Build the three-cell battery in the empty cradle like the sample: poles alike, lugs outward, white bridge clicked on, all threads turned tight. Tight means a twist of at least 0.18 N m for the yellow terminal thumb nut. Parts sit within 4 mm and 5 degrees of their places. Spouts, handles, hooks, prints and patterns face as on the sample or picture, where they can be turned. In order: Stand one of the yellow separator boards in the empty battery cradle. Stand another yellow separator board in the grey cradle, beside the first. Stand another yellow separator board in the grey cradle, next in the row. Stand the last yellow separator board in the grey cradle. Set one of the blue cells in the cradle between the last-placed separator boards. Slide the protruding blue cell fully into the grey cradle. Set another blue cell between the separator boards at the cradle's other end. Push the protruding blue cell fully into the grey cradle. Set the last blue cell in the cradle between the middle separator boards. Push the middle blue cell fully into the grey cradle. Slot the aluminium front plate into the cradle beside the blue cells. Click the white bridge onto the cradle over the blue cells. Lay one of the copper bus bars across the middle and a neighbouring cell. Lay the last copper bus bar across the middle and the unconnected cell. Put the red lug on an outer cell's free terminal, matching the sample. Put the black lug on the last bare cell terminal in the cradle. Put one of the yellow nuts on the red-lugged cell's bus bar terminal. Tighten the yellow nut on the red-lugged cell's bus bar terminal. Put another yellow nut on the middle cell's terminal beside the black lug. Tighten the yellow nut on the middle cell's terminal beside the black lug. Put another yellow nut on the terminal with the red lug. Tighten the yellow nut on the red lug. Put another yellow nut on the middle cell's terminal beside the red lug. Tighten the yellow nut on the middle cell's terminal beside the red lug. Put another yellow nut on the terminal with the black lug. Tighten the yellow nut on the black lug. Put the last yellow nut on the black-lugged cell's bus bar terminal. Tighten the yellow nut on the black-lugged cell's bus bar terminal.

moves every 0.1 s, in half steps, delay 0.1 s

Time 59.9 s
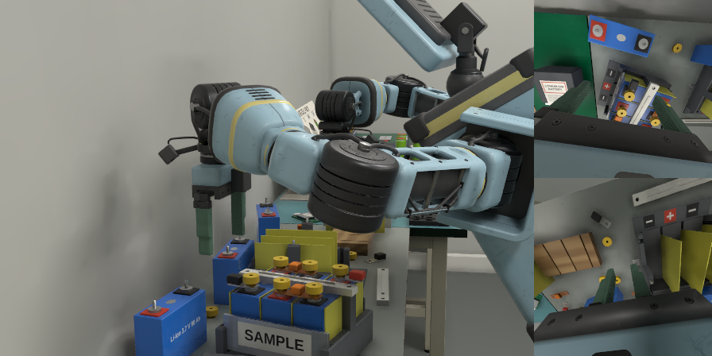C511 R537601662499600500480500402028e584547721 L481590536500600500538500593110e526555476

R545498600
R545496598
R545498598502502498500
R545496600
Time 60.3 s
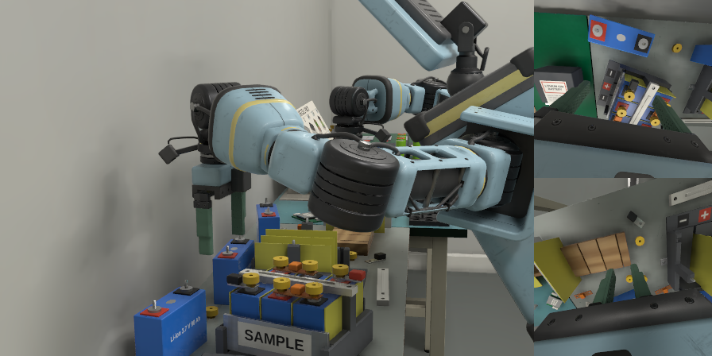C511 R546601684499600500479500402028e606550732 L481590537500600500538500593110e526554476

R545496600
R545496600500502500500
R543498597
R540508589
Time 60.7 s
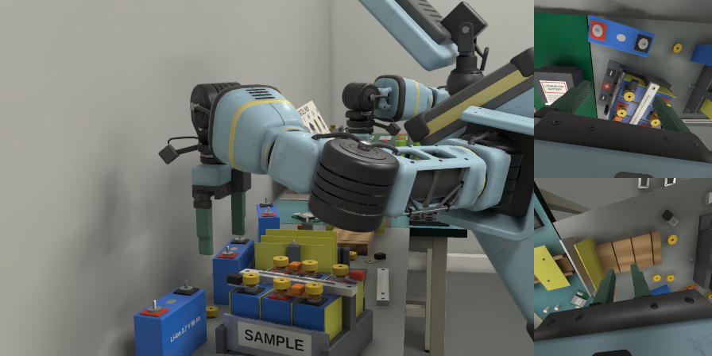C511 R556600706499600500477500403028e626554736 L481590537500600500538500593110e526554476

R533516575
R523518554
R513516531
R505510514
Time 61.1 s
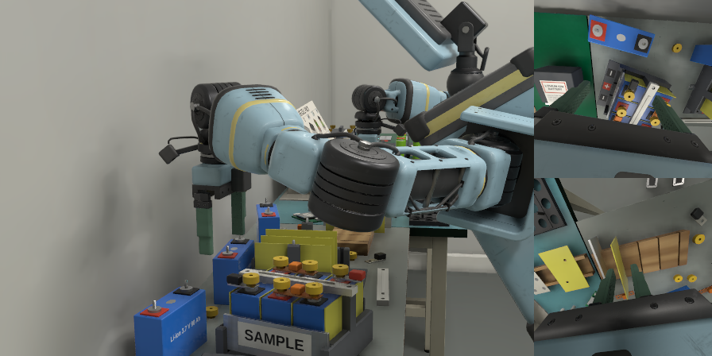C511 R563603720499600500477500403028e638557735 L481590537500600500538500593110e526554476

R502504504 L500500500
R500502502
hold
hold
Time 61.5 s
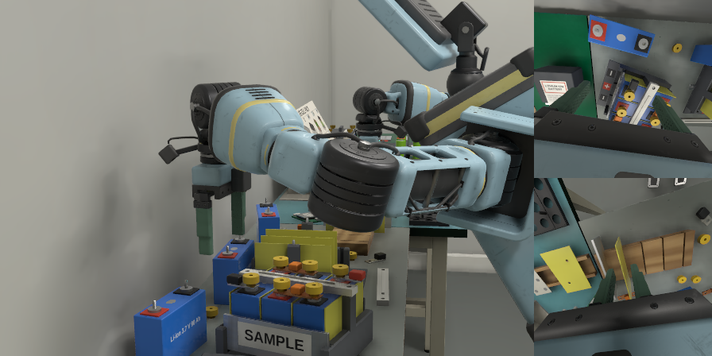C511 R563604722499600500477500403028e640558735 L481590537500600500538500593110e526554476

hold
R498512500
R496526500500498500500
R498540502
R498546502
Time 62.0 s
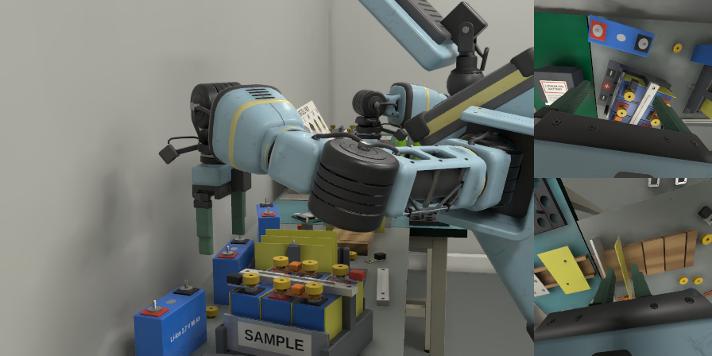C511 R563607722499600500478500403028e639559735 L481590537500600500538500593110e526554476

R500540500
R500530500e502498500 Le500500502
R500516500
R500504500
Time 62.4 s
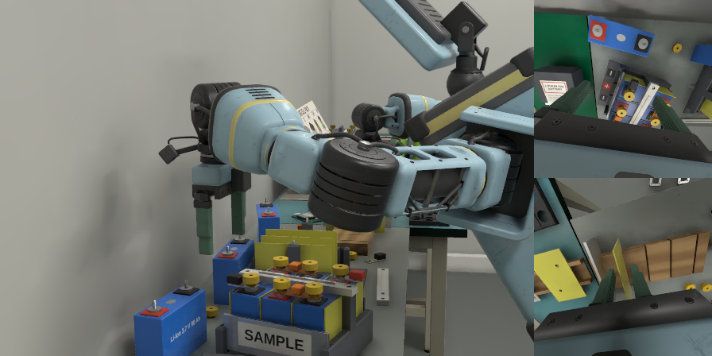C511 R563615722500600500478500402028e639560735 L481590537500600500538500593110e526554476

hold
R500500500500500500495
R500500500
R500500500500500500495
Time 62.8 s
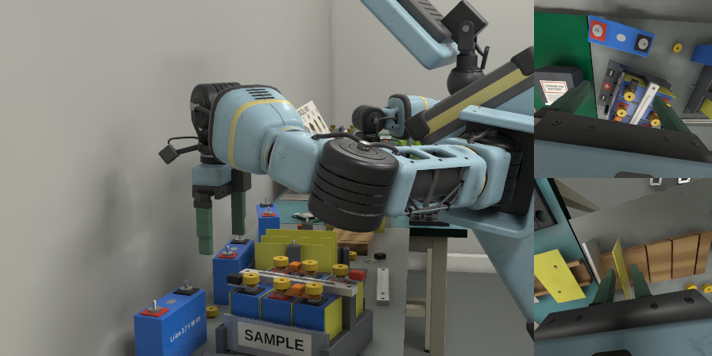C511 R563616722500600500478500402027e639559735 L481590537500600500538500593110e526554476

R500500500500500500495
hold
R500500500500500500495
hold
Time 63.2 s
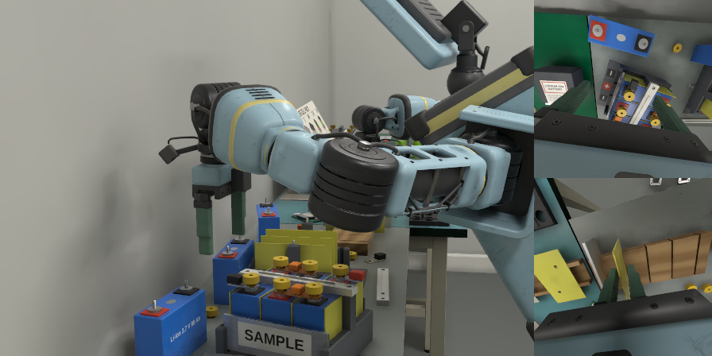C511 R563616722500600500478500402018e639559735 L481590537500600500538500593110e526554476

R500500500500500500496
hold
R500500500500500500497
hold
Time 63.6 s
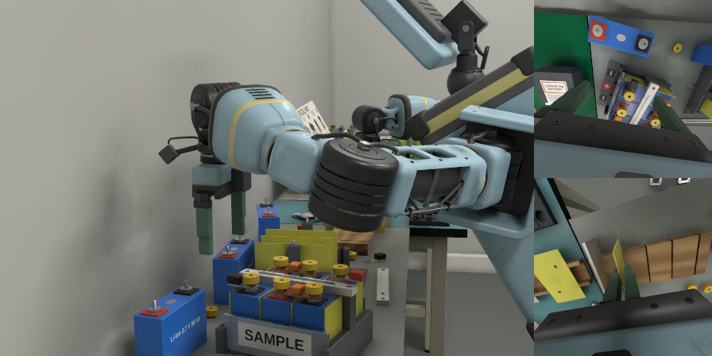C511 R563616722500600500478500402008e639559735 L481590537500600500538500593110e526554476

R500500500500500500497
hold
hold
R500500500500500500505
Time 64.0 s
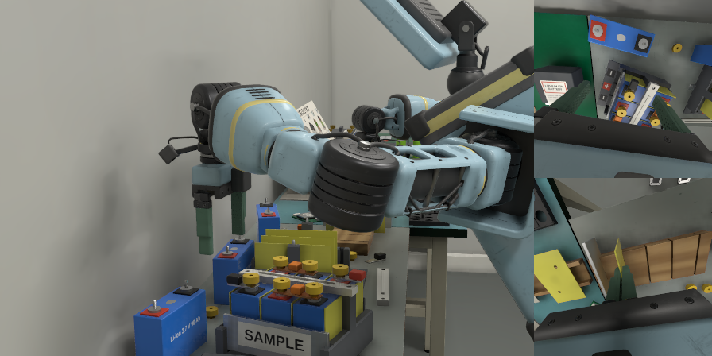C511 R563616722500600500478500402001e639559735 L481590537500600500538500593110e526554476

hold
hold
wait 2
R500484500
R500466498
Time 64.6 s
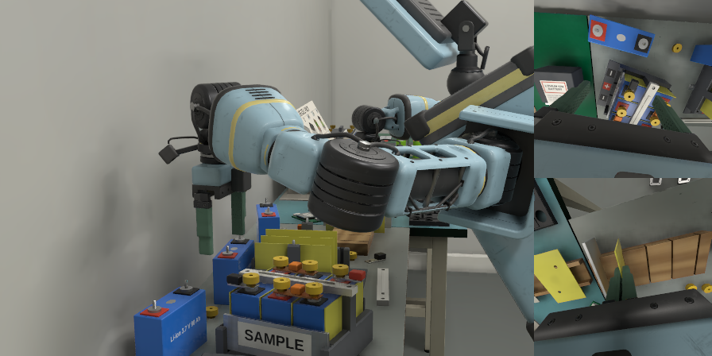C511 R563616722500600500478500402001e639559735 L481590537500600500538500593110e526554476

R495442490
R488428477
R475436448
R463454423
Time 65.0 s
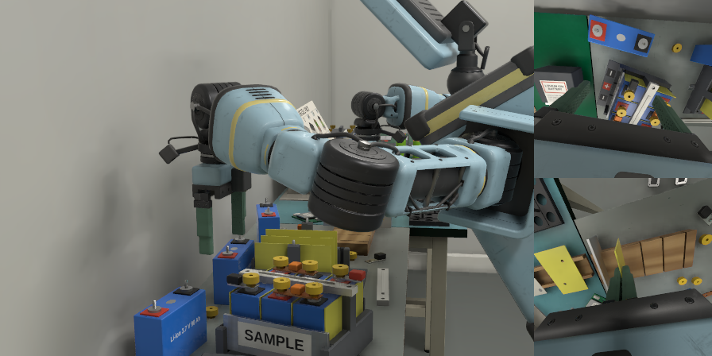C511 R561605720499600500478500402001e638557736 L481590537500600500538500593110e526554476

R456464410500498500500
R453468406e417462491 Le500500502
R453470404e414456486
R453468406
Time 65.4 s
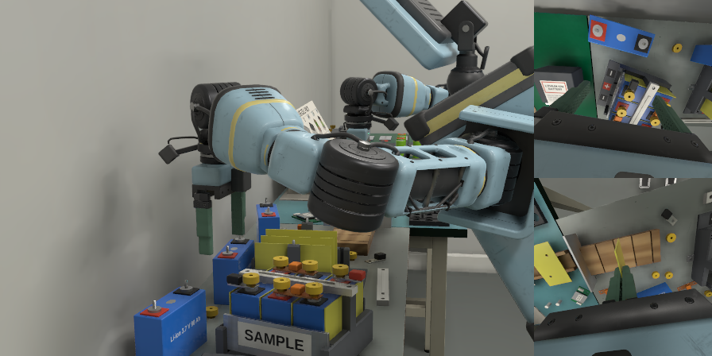C511 R553596701499600500479500402001e622552735 L481590537500600500538500593110e526554476

R453470406
R453470406500498500500
R453470406e410462458
R453470406
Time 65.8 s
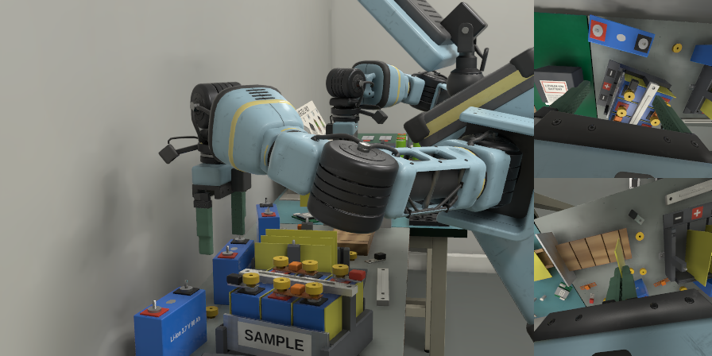C511 R543589681500600501479501402001e602545729 L481590537500600500538500593110e525555476

R453472406
R453478406
R456494414e429484444
R461508425e441490449
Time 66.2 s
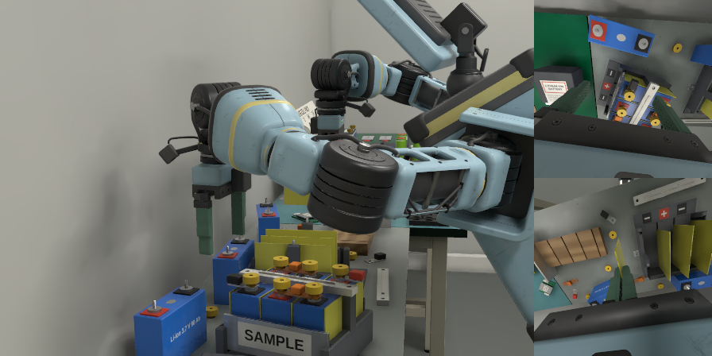C511 R533584660500600501480501402001e583538718 L481590537500600500538500593110e525555476

R473514446e458496462
R483514467
R493508485
hold
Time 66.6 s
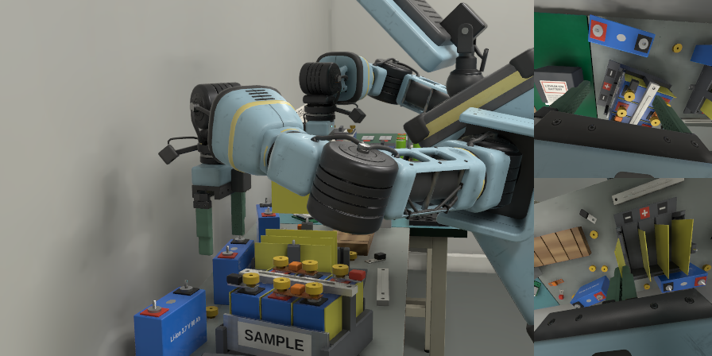C511 R527586647500600501480501402001e574537709 L481590537500600500538500593110e525555476

hold
hold
R504510498498498500500
R505520493
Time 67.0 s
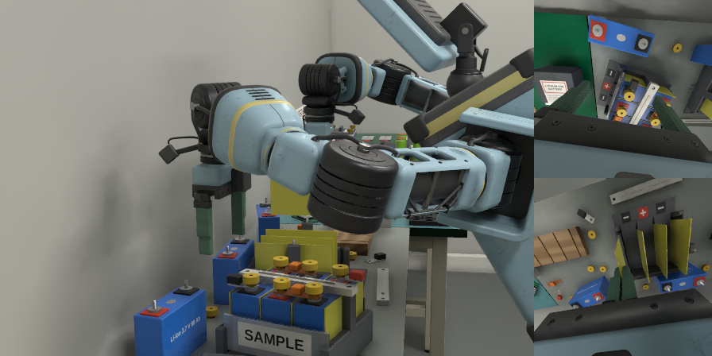C511 R526586647499600501480500402001e573537709 L481590537500600500538500593110e525555476

R504528496500498500500
R502534498
R500544500
R500554500
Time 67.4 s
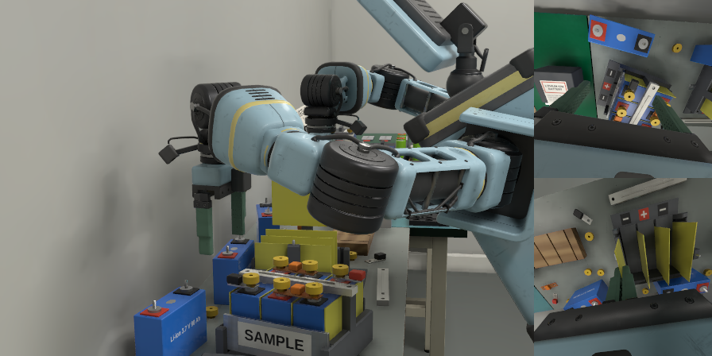C511 R527593646499600500481500402001e573540709 L481590537500600500538500593110e525555476

R500560502e496524504
R498562500
R496560500
R496556500
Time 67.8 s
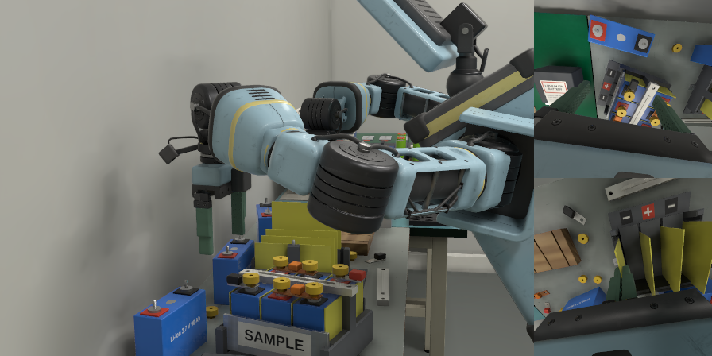C511 R527606646499600500481500402001e571546710 L481590537500600500538500593110e525555476

R496544500
R498530500
R500522500
R500516500
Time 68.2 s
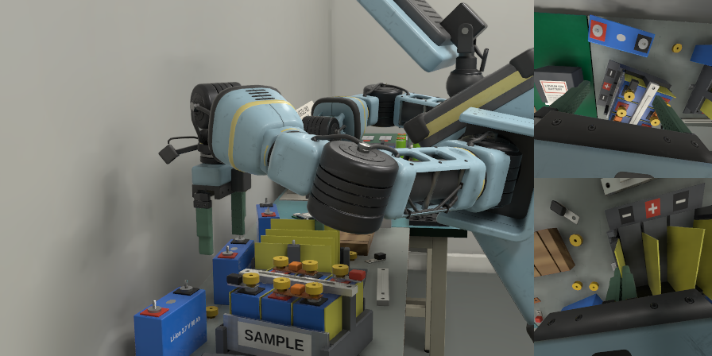C511 R526615646499600500481500402001e570551710 L481590537500600500538500593110e525555476

R500510500
hold
hold
R500500500500500500515
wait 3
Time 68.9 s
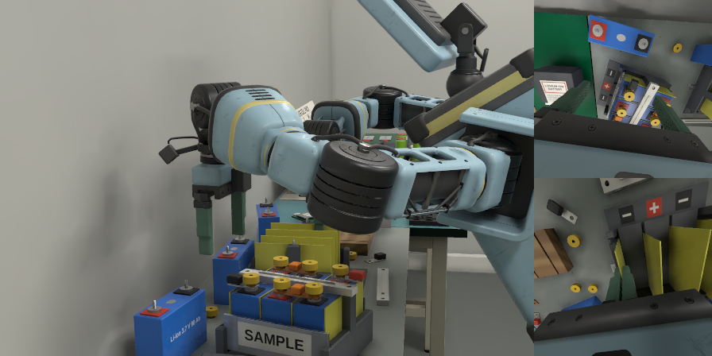C511 R526616646499600500481500402001e570553710 L481590537500600500538500593110e525555476

hold
hold
hold
hold
R500486500
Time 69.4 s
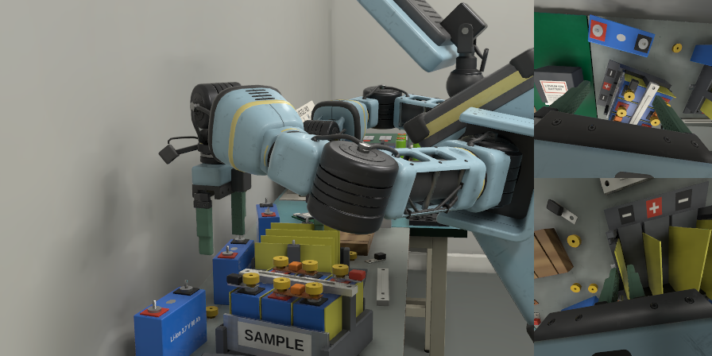C511 R526616646499600500481500402016e570553710 L481590537500600500538500593110e525555476

R500470500
R498448500
R496434504500502500540e508460499
R490438519500514500540
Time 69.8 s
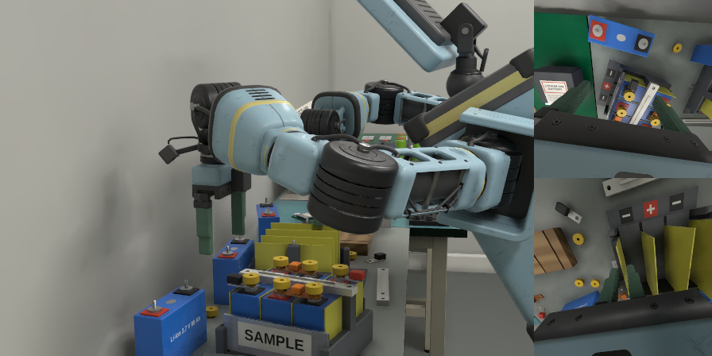C511 R526608646499600500481500402018e571550710 L481590537500600500538500593110e525555476

R481456536500526500540
R476478548500532498535
R472492551500534500500
R472500551500536500500
